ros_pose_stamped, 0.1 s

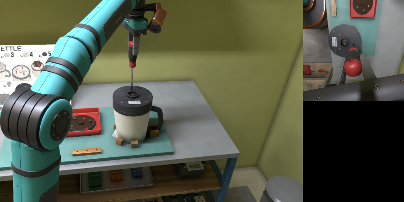R 422 -530 388, 1 0 -100, 99 -16 1, 31. Base. Camera -412 10 811, 67 -51 -54, -57 -82 7
pose: {position: {x: 0.4223, y: -0.5298, z: 0.3875}, orientation: {x: 0.761, y: 0.649, z: 0.002, w: 0.003}}
gripper: {position: 0.0310}
base: {forward: 0.0000, left: 0.0000, turn_left: 0.000}

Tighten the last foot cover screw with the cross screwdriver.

pose: {position: {x: 0.4232, y: -0.5296, z: 0.3861}, orientation: {x: 0.866, y: 0.500, z: 0.000, w: -0.002}}
gripper: {position: 0.0216}
base: {forward: 0.0000, left: -0.0001, turn_left: 0.000}
